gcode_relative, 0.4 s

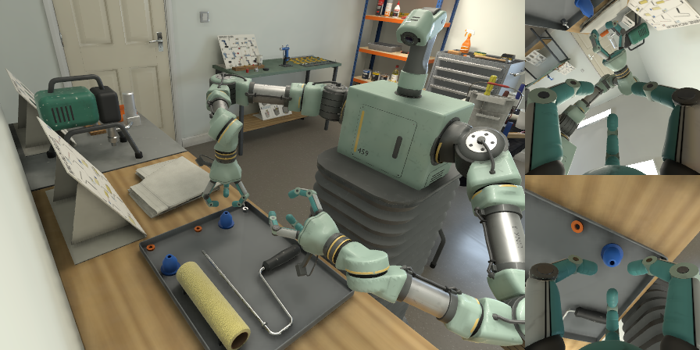R 429 -263 85, 0 0 -100, -99 10 0, 46, tips 0 -31 133, 27 15 132, -27 15 133. L 420 -26 200, -1 -100 0, 100 -1 0, 59, tips 0 38 139, 33 -19 139, -33 -19 139. Base. Camera 874 413 654, -57 -65 -50, -78 63 6

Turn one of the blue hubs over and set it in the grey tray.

T1 G91 G1 X0.8 Y0.1 Z-47.7 A0.4 B-0.2 C-3.3 S46.4
T2 G91 G1 X0.0 Y0.0 Z0.0 A0.0 B0.0 C0.0 S60.0
